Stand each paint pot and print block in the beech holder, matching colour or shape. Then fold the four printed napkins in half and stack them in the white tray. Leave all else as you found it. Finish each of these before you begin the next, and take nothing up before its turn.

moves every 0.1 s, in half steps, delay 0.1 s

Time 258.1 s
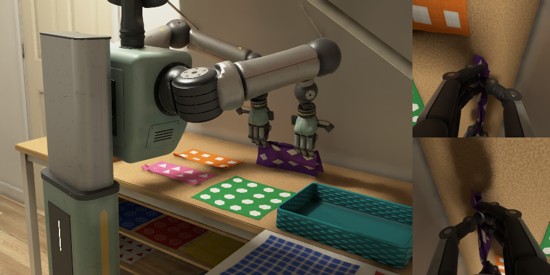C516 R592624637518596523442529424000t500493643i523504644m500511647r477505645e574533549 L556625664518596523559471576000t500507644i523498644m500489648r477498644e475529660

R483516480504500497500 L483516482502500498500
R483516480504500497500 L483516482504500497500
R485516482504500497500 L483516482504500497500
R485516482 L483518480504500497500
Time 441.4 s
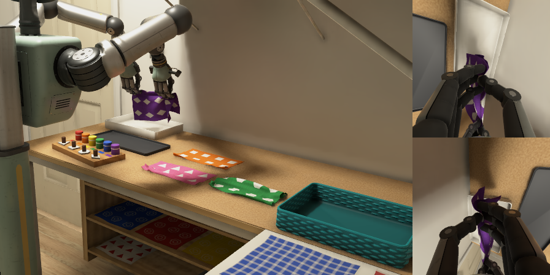C516 R462597744520591537457542420000t500493643i523502644m500511647r477502644e476516652 L426598765520591537544458579000t500504643i523497644m500488648r477499644e340511737

R488498544500506500500i500499500 L491500550498506500500
R488498544500506500500 L491500550500506500500
R488500542500506500500 L491498550500504500500
R488500542500506500500 L493498550500504500500
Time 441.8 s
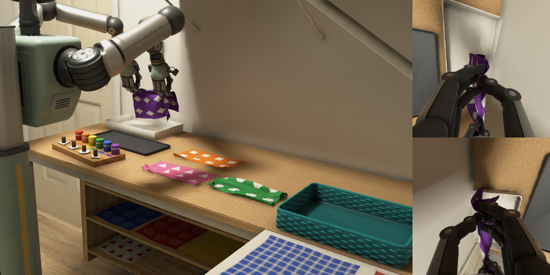C516 R459597754522591535453541422000t500493643i523502644m500511647r477502644e469518661 L424599776522591535548458578000t500504643i523497644m500488648r477499644e338513739

R488500544500506500500 L493498550500506500500
R488500544500506500500 L493498550500506500500
R490500542502504500500 L493500550500504500500
R492500542502504500500 L495502549500504500500
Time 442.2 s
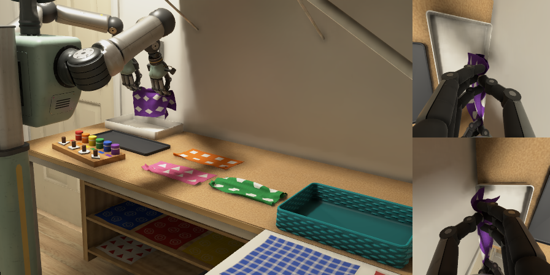C516 R457598765523591534449541424000t500493643i523502644m500511647r477502644e460520670 L422598787523591534551459576000t500504643i523497644m500488648r477499644e337515741

R498508543500504500500 L501508546500504500500
R504514542498502502500 L505512546500502500500
R507518537 L510518539498502500500
R511520531500502500500 L511518533
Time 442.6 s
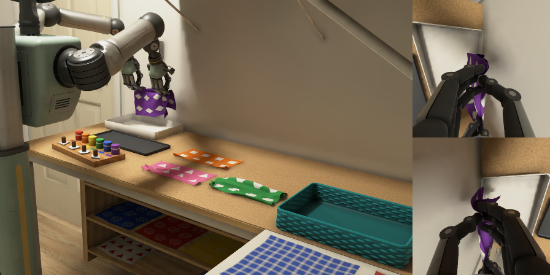C516 R456600775523592533447540425000t500493643i523502644m500511647r477502644e450525678 L422601799523592533553460575000t500504643i523497644m500488648r477499644e339519742

R509516521 L509516523
R506508511500500500500 L506508513
R503502504 L503502504500498502500
hold
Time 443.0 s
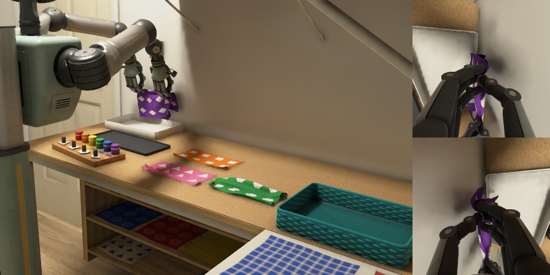C516 R458603781523592532446539425000t500493643i523502644m500511647r477502644e443530683 L424604805523592532553460575000t500504643i523497644m500488648r477499644e344523742

L499498496500500500500
hold
hold
hold
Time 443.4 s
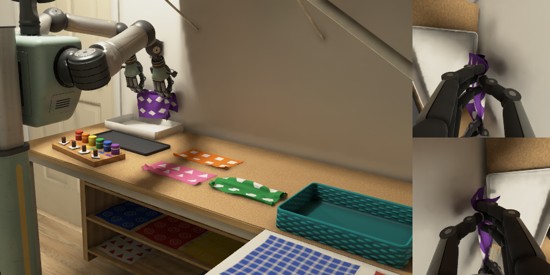C516 R458604781523592532447539425000t500493643i523502644m500511647r477502644e442531683 L424604805523592532553461575000t500504643i523497644m500488648r477499644e345524742

hold
hold
R501498492
R503498492 L499498496
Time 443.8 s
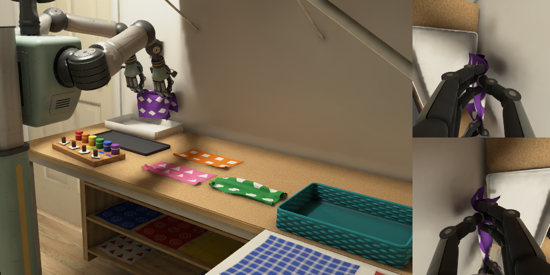C516 R458604781523592532447539425000t500493643i523502644m500511647r477502644e442531683 L424604805523592532553461575000t500504643i523497644m500488648r477499644e345524742

hold
R499498494
hold
hold
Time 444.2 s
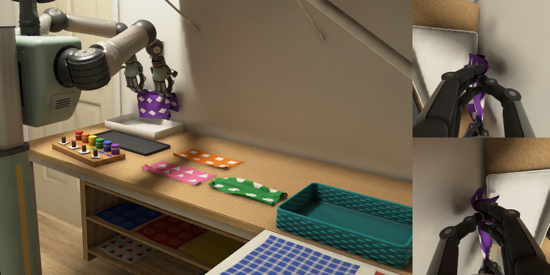C516 R459603780523592532447539425000t500493643i523502644m500511647r477502644e443531683 L424605805523592532553461575000t500504643i523497644m500488648r477499644e345524742

Rt500503499i500504501m500494498r500503501
Rt500507497i500505502m500492497r500505501
Ri500505502
Ri500505501r500505501
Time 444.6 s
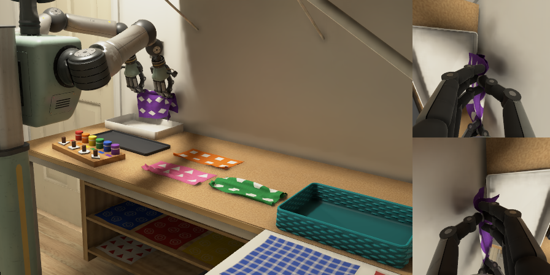C516 R458603780523592532447539425000t500493643i523505645m500511647r477505645e443530683 L424605805523592532553461575000t500504643i523497644m500488648r477499644e345524742

Ri500505501r500505501
Ri500505501r500505501
Ri500504501m500492497r500504501
hold
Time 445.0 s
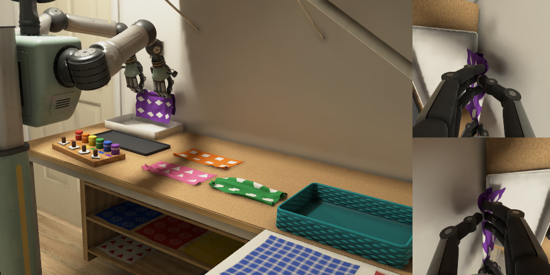C516 R458603780523592532447539425000t500493643i523511646m500511647r477511646e443530683 L424605805523592532553461575000t500504643i523497644m500488648r477499644e345524742

hold
hold
hold
hold
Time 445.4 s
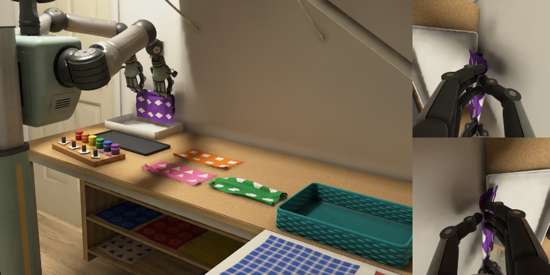C516 R458603780523592532447539425000t500494643i523512647m500511647r477512647e443530683 L424605805523592532553461575000t500504643i523497644m500488648r477499644e345524742

hold
hold
hold
hold
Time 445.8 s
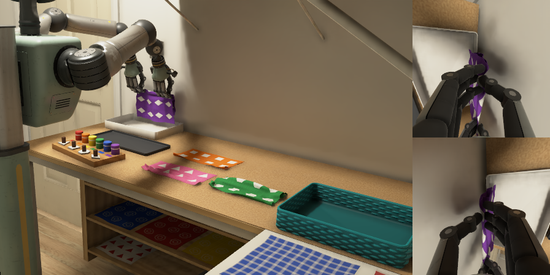C516 R458603780523592532447539425000t500494643i523512647m500511647r477512647e443530683 L424605805523592532553461575000t500504643i523497644m500488648r477499644e345524742

hold
hold
hold
hold
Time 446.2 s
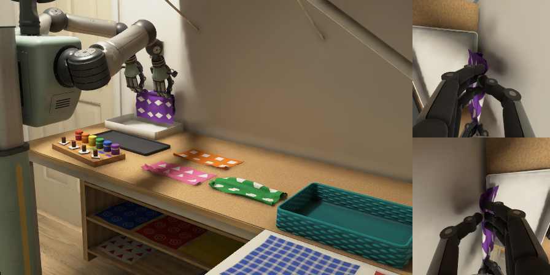C516 R458603780523592532447539425000t500494643i523512647m500511647r477512647e443530683 L424605805523592532553461575000t500504643i523497644m500488648r477499644e345524742

hold
hold
hold
hold
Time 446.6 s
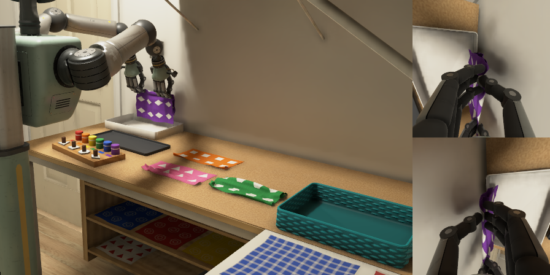C516 R458603780523592532447539425000t500494643i523512647m500511647r477512647e443530683 L424605805523592532553461575000t500504643i523497644m500488648r477499644e345524742

hold
R502504500 L502502500
R504510501 L505508503
R507516503 L505516505
R507520503 L505520503
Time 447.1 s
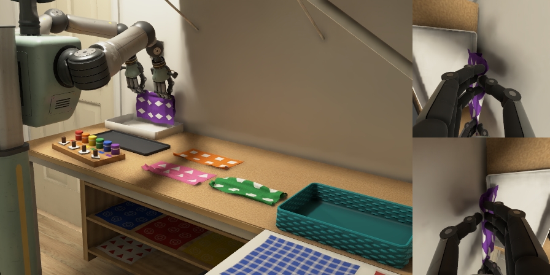C516 R459605781523592532447539425000t500494643i523512647m500511647r477512647e442532683 L425606806523592532553461575000t500504643i523497644m500488648r477499644e346525741

R499522496 L499522496
R494522487 L494522489
R491520481500500500500 L490520483500500500500
R489518479 L487518482
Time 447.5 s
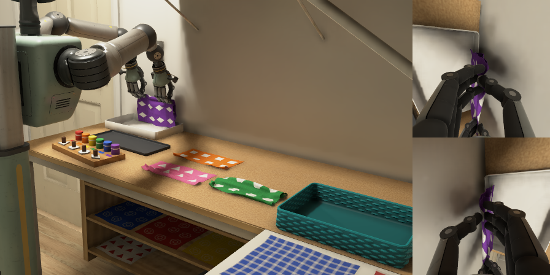C516 R459610781523592532447539425000t500494643i523512647m500511647r477512647e443534684 L425611805523592532553461575000t500504643i523497644m500488648r477499644e346527742

R487518480498500502500 L487518482498500500500
R487518482 L489518481
R487518482498500502500 L487516482498500502500
R489518479496500503500 L487516482496500503500
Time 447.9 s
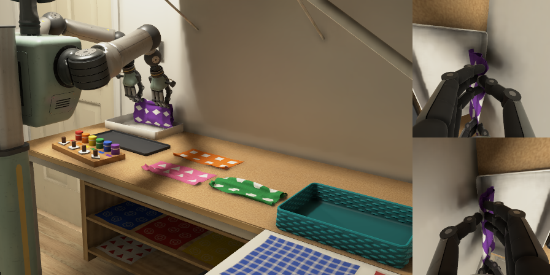C516 R456615777522593531446538425000t500494643i523512647m500511647r477512647e447535682 L422616802522592531553462575000t500504643i523497644m500488648r477499644e343528744

R489518479496500503500 L489516481496500503500
R489518481496500503500 L487518482496500503500
R489518481494500503500 L487518482497500505500
R489516481494500503500 L487516482497500505500
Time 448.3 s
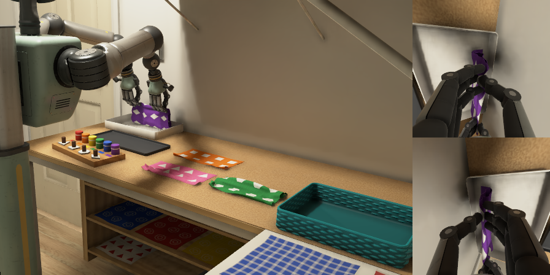C516 R454619774520594528446534424000t500494643i523512647m500511647r477512647e450536681 L420620798520594528554465577000t500504643i523497644m500488648r477499644e341529745

R487516480496500503500 L489516481494500503500
R487516480496500503500 L487516482494500503500
R487514480497500505500 L487516480496500503500
R487514480495500505500 L487514480497500505500
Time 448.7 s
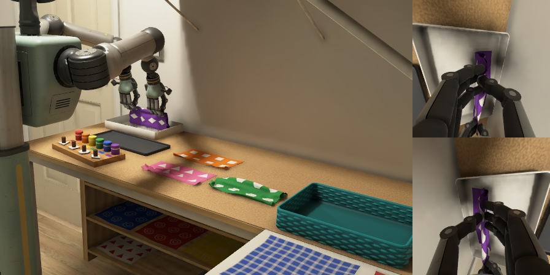C516 R451623770518595525445531422000t500494643i523512647m500511647r477512647e451537681 L417624794518595525555470578000t500504643i523497644m500488648r477499644e340530746

R487514478495500505500 L485514480495500505500
R487514478495500505500 L485514480494500503500
R487514480494500503500 L487514480494500503500
R487514480496500503500 L487514480495500505500
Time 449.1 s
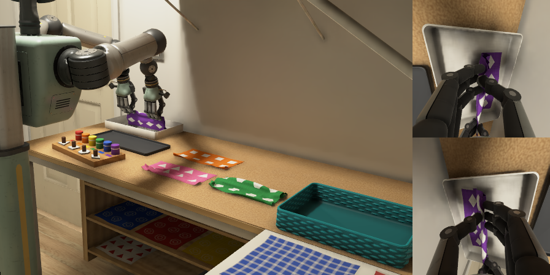C516 R448627766515597521444526421000t500494643i523512647m500511647r477512647e453538680 L414628790515597521556474579000t500504643i523497644m500488648r477499644e339531746

R487516480496500503500 L487514480
R489516479496500503500 L487514480498500502500
R487516480 L487516482496500503500
R487518482498500502500e500508502 L487518482
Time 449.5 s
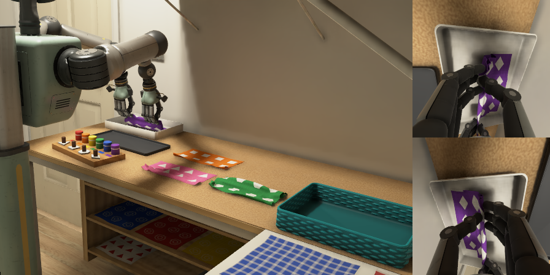C516 R446630762513597518444523421000t500494643i523512647m500511647r477512647e454540680 L412631786513597518556477579000t500504643i523497644m500488648r477499644e338532747

R488520484496500503500e496508503 L489518481496500503500
R490518483496500503500m500492497 L490518485496500503500r500501500
R491518483496500503500 L490520487496500503500t500492496
R494518487496500503500 L492518487
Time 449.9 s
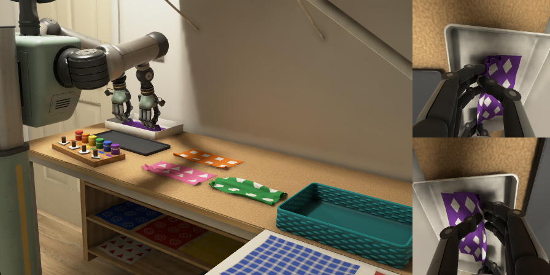C516 R443635759511598516443520420000t500494643i523512647m500511647r477512647e455541679 L409636783511598516557481580000t500504643i523497644m500488648r477500644e337534748

R495512491 L495512491498500502500
R497508492498500502500 L497506492
L497502494i500501500
hold
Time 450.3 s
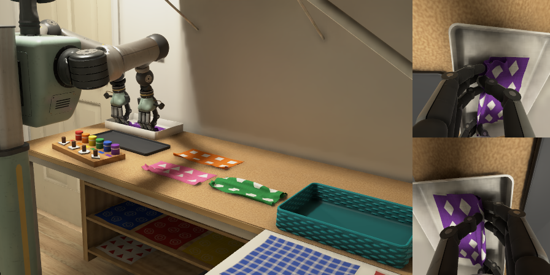C516 R442638757510599514443517420000t500494643i523512647m500511647r477512647e455543680 L408639782510598514557482580000t500504643i523497644m500488648r477500644e337536748

hold
L500498498
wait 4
R498498498
hold
R500498498
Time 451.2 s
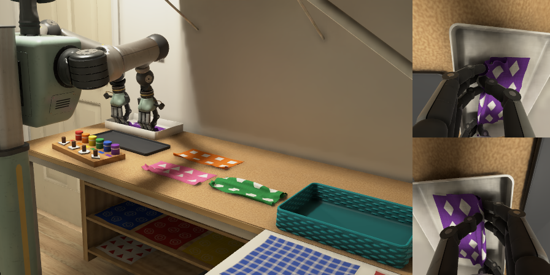C516 R442638757510599514443517420000t500494643i523512647m500511647r477512647e455543680 L408639782510598514557482580000t500504643i523498644m500488648r477500644e337536748

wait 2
R500500498t500492502i500499500m500501499r500499500 L500498498498500500500
R500500498498500502500t500487503i500503500m500505499r500503500 L500500498496500503500t500497498i500496501m500508497r500496501
R500502498494500503500t500484503i500504500m500507499r500504500 L500502498495500505500t500506501i500490502m500501498r500489502
R500502498493500505500t500491501i500504500m500506500 L502504500495500505500t500513502i500486503m500496499r500485502
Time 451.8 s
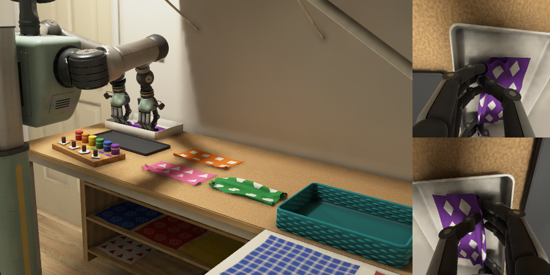C516 R442638758509599513443516420005t500489644i523512647m500512646r477512647e455543680 L408639782509599513557484580000t500505643i523497644m500488648r477499644e338536748

R500502498495500505500t500497500m500502500 L502502500494500503500t500514502i500489502m500495499r500487502
R502502498495500505500 L500502498494500503500r500492501
R500502498t500501500 L500500498496500503500t500505500
R500500498498500502500 L500500498496500503500
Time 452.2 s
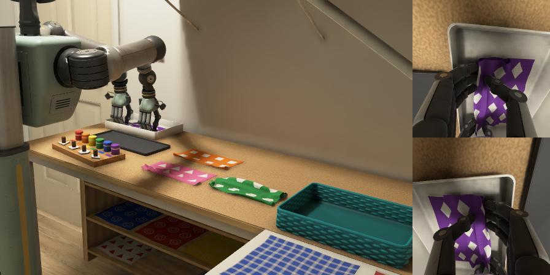C516 R442639758506599508442510419018t500481645i523516647m500517646r477516647e452545682 L408640782507599508558489581015t500517645i523484647m500484647r477485647e341537747

L500498498498500502500
hold
hold
hold
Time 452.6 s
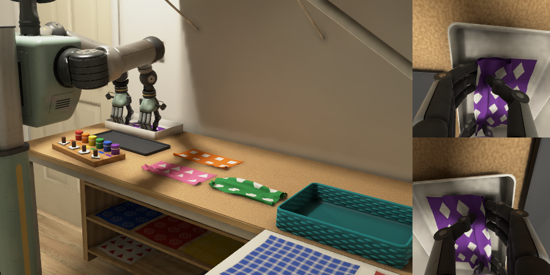C516 R442639758505600507442509419018t500481645i523516647m500517646r477516647e451545682 L408640782505600507558492581017t500519645i523484647m500483647r477483647e343538747

R500490498502500498500 L500490498502500498500
R499482496504500497500 L500482498504500497500
R499472496505500495500 L497472496506500497500
R499468496507500495500 L499466496507500495500
